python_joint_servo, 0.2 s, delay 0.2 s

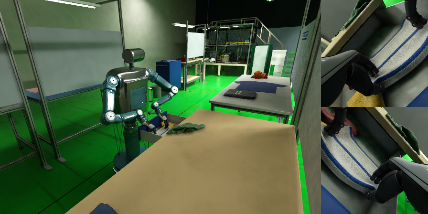R joints 41 37 -89 120 -8 -77 83, 363 -93 692, 5 1 -100, 99 16 5, 30, tips 15 24 124, 21 69 125, 4 70 125. L joints 59 33 -110 121 -2 -85 105, 356 96 692, 5 0 -100, -100 5 -5, 31, tips 15 -24 125, 21 -70 125, 4 -69 126. Torso joints 253. Base. Camera 1252 -1096 1435, -58 74 -34, 80 60 -3
right.servo_j([0.714, 0.644, -1.545, 2.099, -0.139, -1.351, 1.444])
right.gripper.move(0.030)
right.move_thumb(0.015, 0.024, 0.124)
right.move_index(0.021, 0.069, 0.125)
right.move_middle(0.004, 0.070, 0.125)
left.servo_j([1.032, 0.571, -1.926, 2.106, -0.043, -1.483, 1.827])
left.gripper.move(0.031)
left.move_thumb(0.015, -0.024, 0.125)
left.move_index(0.021, -0.070, 0.125)
left.move_middle(0.004, -0.069, 0.126)
torso.move(0.253)
base.move(0.000, 0.000, 0.000)

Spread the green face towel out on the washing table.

right.servo_j([0.723, 0.651, -1.534, 2.139, -0.120, -1.383, 1.429])
left.servo_j([1.044, 0.581, -1.912, 2.146, -0.025, -1.510, 1.812])
left.gripper.move(0.030)
left.move_index(0.021, -0.069, 0.125)
left.move_middle(0.004, -0.070, 0.126)
